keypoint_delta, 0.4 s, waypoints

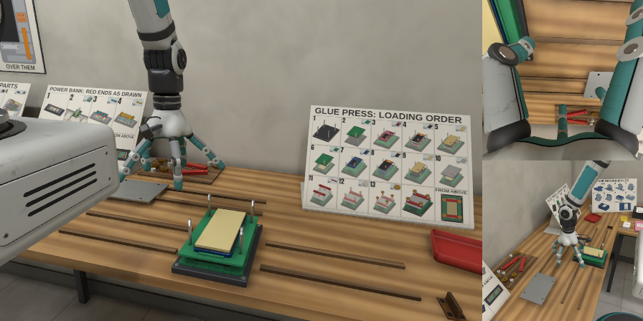R -155 241 606, 1 100 -1, -43 1 90, 133, tips 0 -75 147, 112 -37 129, 44 60 147, -44 60 147, -113 -37 129. Base. Camera 361, 1 32 95, 100 -4 0

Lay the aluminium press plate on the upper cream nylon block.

R426503569423502481574499524t500497499i500500500m502503499r498503499l500500500
